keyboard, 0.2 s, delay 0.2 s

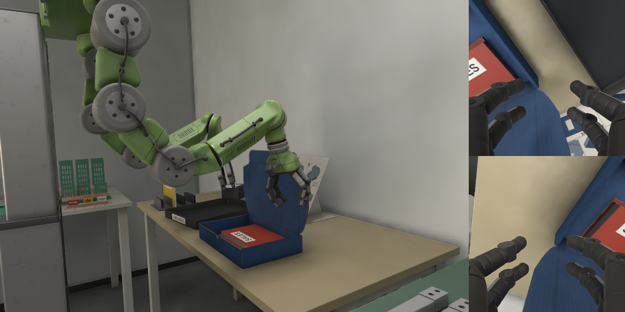R 159 201 894, 23 97 12, -83 13 54, 46, tips 18 -31 147, 18 31 147, -18 31 147, -18 -31 147. L -31 201 1250, 23 97 12, 2 -13 99, 52, tips 18 34 147, 18 -34 147, -18 -34 146, -18 34 147. Base. Camera 388, 0 7 100, 100 4 0

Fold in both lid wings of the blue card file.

R> d19 f1 w17 q1 L> d25 f1 w6 e2 x16 thumb 0 -1 0 middle 0 1 0
